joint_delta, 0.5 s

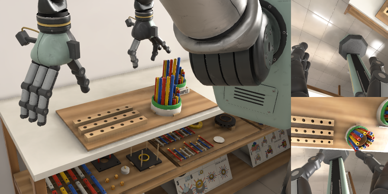R joints 123 35 -121 115 -73 19 -91, 478 -206 240, -2 -7 -100, -26 -96 7, 68, tips 0 -43 145, 23 103 129, 0 43 146, -23 103 129. L joints -15 136 27 134 -59 33 -110, 389 291 323, 0 0 -100, 0 -100 0, 126, tips 0 76 145, 23 -74 147, 0 -74 147, -23 -74 147. Torso joints 769. Base. Camera -41 701 633, 43 -78 -46, -86 -51 5

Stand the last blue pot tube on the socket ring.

R465382537393503530522511t500494500i500500500m500505500r500500500 L501500500501500501500500 B500500500
